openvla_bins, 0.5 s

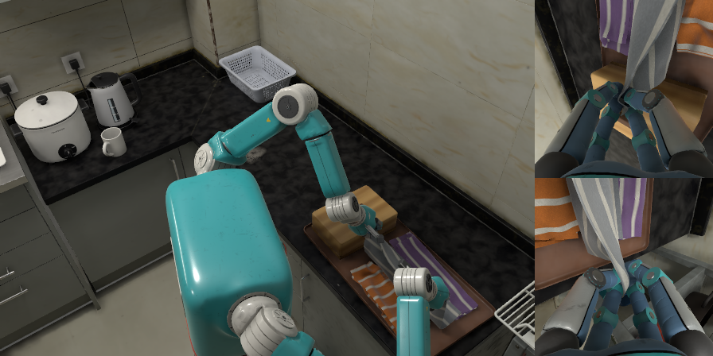R 441 306 1239, 55 34 76, 82 -8 -56, 0, tips 0 -3 123, 7 0 125, 0 8 128, -5 0 127. L 308 145 1411, 54 33 78, -9 94 -33, 0, tips 0 4 123, 8 0 126, 0 -6 124, -5 0 127. Base. Camera 1259, -7 -72 -69

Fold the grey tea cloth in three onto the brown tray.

128 130 131 127 128 128 0 128 128 128 128 128 128 128 128 128 128 128 128 128 131 130 128 128 128 0 128 128 128 128 128 128 128 128 128 128 128 128 128 128 128
